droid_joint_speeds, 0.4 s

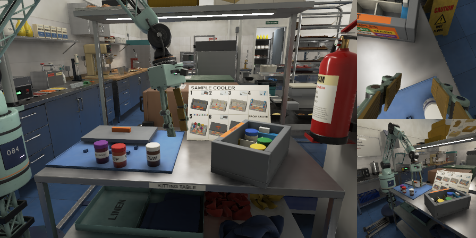R joints -1 41 101 -11 28 -140, 878 -20 1020, 18 -9 -98, -49 -87 -1, 69. Torso joints 200. Base. Camera 988 -861 1302, -12 95 -28, 99 12 -2

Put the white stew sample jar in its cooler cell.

[0.07, -0.12, 0.39, 0.13, -0.17, -0.16, 0.61, 0.000, 0.000, 0.000, 0.000]
